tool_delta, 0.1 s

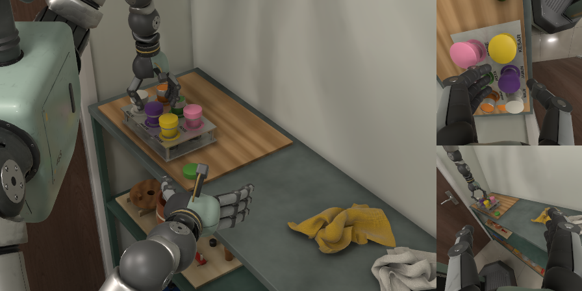R -40 804 991, 20 30 93, 96 13 -25, 126, tips 0 -75 145, 23 74 147, 0 74 147, -23 74 147. L -186 984 1588, 4 100 3, -93 5 -36, 65, tips 0 41 145, 23 -39 147, 0 -42 147, -23 -39 147. Base. Camera 1122, -1 58 81, 100 2 0

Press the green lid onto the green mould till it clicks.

R500501499500500500500 L544491496499501517499t500501500i500500500m500501500r500500500 B500500500
